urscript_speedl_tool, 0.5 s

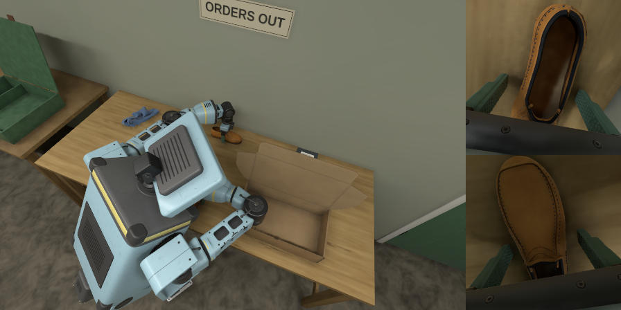R -134 1043 508, 1 100 0, 96 -1 -29, 96. L 21 1048 955, -1 100 0, 29 1 96, 100. Base. Camera 1071, 5 79 61, 100 -6 0

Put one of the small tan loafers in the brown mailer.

speedl(in_tool([0.000, 0.000, 0.000, 0.01, -0.01, 0.02]), a=5) # right
rq_move(69) # right
speedl(in_tool([0.000, 0.000, 0.001, 0.00, 0.00, 0.00]), a=5) # left
rq_move(61) # left
set_base([0.000, 0.000, 0.000])
